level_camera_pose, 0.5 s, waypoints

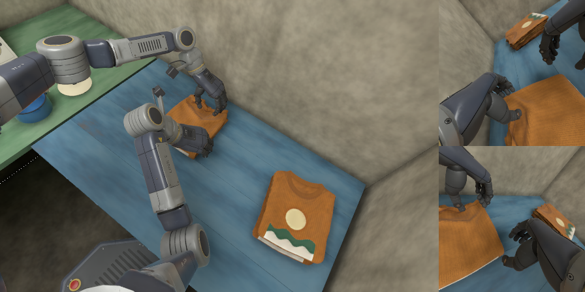R -12 658 416, -1 98 21, 99 -1 11, 44, tips 15 17 124, 21 76 125, 4 76 125, -13 77 122, -27 79 109. L 29 655 562, -3 100 -8, -91 1 41, 43, tips 15 -18 125, 21 -76 125, 4 -76 125, -13 -77 121, -28 -79 109. Base. Camera 1531, 9 84 53, 99 -11 0
R497665354499598521599499511044t500500500i500500500m500500500r500500500l500500500 L507664390497600492409501541043t500500500i500500500m500500500r500500500l500500500 B500500500

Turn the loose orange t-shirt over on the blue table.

R496665354499598521600500509044 L508664390497600492409500542043
